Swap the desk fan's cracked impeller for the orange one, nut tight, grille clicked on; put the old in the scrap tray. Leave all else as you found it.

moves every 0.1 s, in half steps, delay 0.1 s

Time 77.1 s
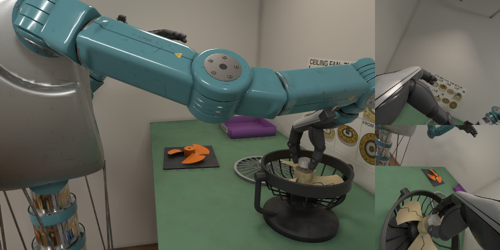C517 R561568394500600500465500594025t515526624i524566625m506567626e505517358 L479500502559526424420519444096t515512623i521394624m504394625e382547526

Rt500510498
Rt500512497m500493497
R500490500i499496499m500492497
R500472500
R500464500
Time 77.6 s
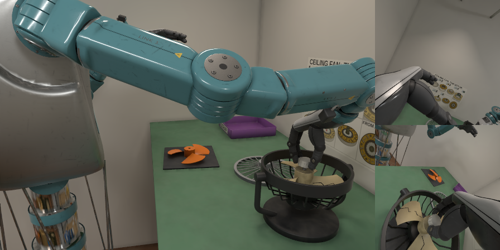C517 R561568394500600500465500594025t515527624i524566625m507566625e505517357 L479500502559526424420519444096t515512623i521394624m504394625e382547526

R500466500
R500478500500516500500t501512497
R500490500500546500500
R500500498500574500500t501513497m499492497
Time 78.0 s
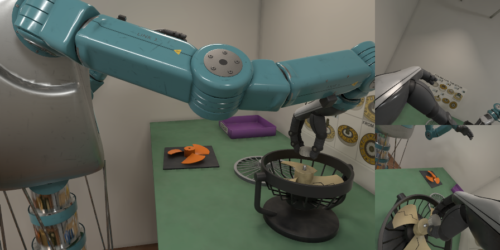C517 R561561394501600500469500595025t515527624i523566625m507566625e504516355 L479500502559526424420519444096t515512623i521394624m504394625e382547526

R500500498502594500500t501514496m499491497
R500500500502602500500t501516496i500495499
R498498500502602500500t501518495i499494498m500489496
R498500502502602500500e463506454
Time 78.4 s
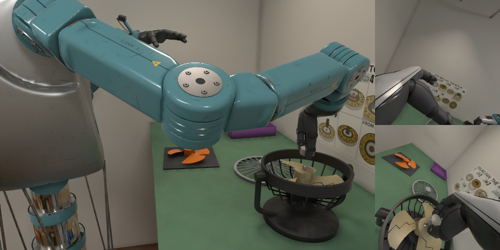C517 R561561394500600499531501595024t515527624i523566625m506566625e495521338 L479500501559526424419519444096t515512623i521394624m504394625e382547526

R498500502502602500500t501517495
R500500502502602500500m499489496e486524502
R502500500500604500500
R502500502500606500500
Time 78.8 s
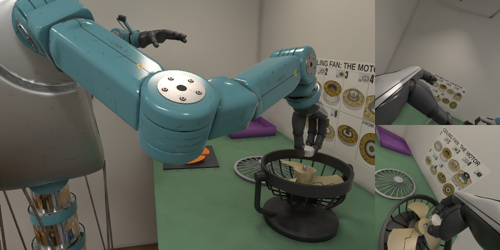C517 R561561394500600499587501550024t515527624i523566624m507566625e489523332 L479500501559526424419519444096t515512623i521394624m504394625e382547526

R500498502500608498500t501518495i500493499
R500500502500598498500e525528571
R500500500500572500500
R493500505498540500500t501517495i499494498
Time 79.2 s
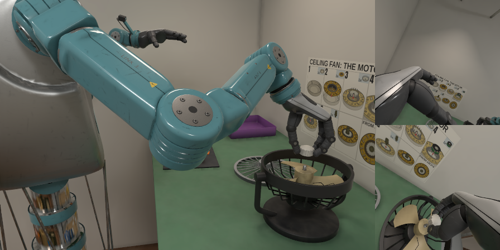C517 R561561394500600500597500477024t515527624i524566625m506566625e492531344 L479500502559526424420519444096t515512623i521394624m504394625e382547526

R473498519498504502500t501516496i499495499m500490496
R455496534498480500500t500513497i499496499m500491497
R443494543500468500500t500509498i499498500m500493498
R437494546500464502500
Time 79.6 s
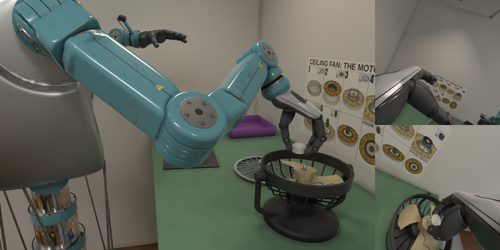C517 R556560398500600499595500468024t515527624i524566625m507566625e493532348 L479500502559526424419519444096t515512623i521394624m504394625e382547526

R435494548500462502500m499493497
R435494548500462500500t500510498i500497499m499492497
R435494548500464500500
R435494548500464502500t500511497
